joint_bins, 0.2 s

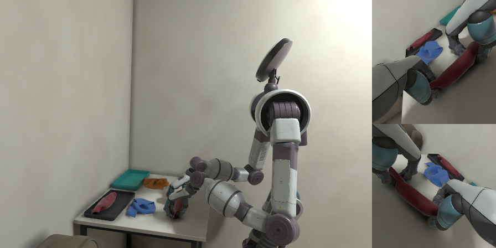R joints 12 16 -30 115 6 -72 15, 517 -24 20, 0 0 -100, 94 35 0, 33, tips 22 32 152, 30 86 154, 6 86 154. L joints 5 25 -25 121 1 -72 32, 490 134 19, 0 0 -100, -100 5 0, 20, tips 23 -42 150, 30 -80 153, 6 -84 153. Torso joints 553. Base. Camera 266 1400 704, 16 -98 -14, -98 -17 6

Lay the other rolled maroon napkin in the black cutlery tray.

128 128 128 128 128 128 128 39 129 134 127 128 124 127 128 126 127 128 128 128 128 128 128 128 46 127 130 129 128 126 129 128 129 129 128 128 128 128
